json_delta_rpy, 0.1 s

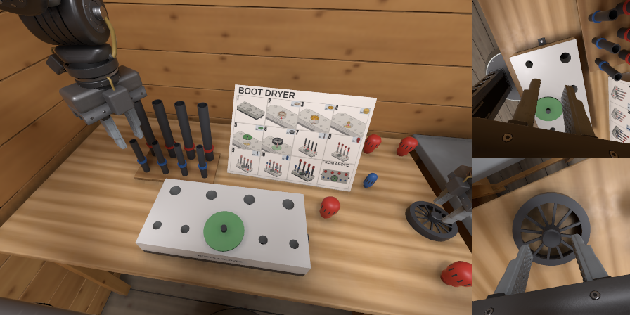R 490 -515 72, -1 0 -100, -99 14 1, 50. L 411 269 307, 0 0 -100, 88 -47 0, 28. Base. Camera 130 10 578, 68 10 -73, 14 -99 0

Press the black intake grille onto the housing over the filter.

{"right": {"position": {"x": 0.0, "y": 0.8, "z": -2.9}}}
